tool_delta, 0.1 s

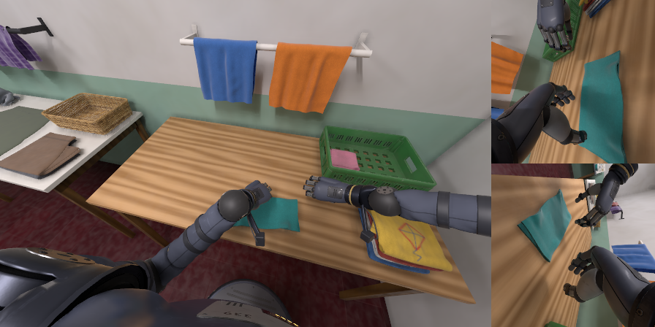R 261 526 329, 6 79 61, -99 -5 16, 28, tips 15 26 124, 21 68 125, 4 68 125, -13 69 121, -28 71 109. L 35 540 296, -16 93 33, -84 4 -54, 69, tips 15 -5 124, 21 -89 125, 4 -89 125, -13 -90 122, -28 -92 108. Base. Head 14 48. Camera 628, 0 74 67, 100 0 0

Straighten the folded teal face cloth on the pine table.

R489496509498510501499t499500501i500500500m500499500r500500500l500499500 L506491503496508487503t500501500i500498500m500498500r500498500l500499500 B500500500 E499500
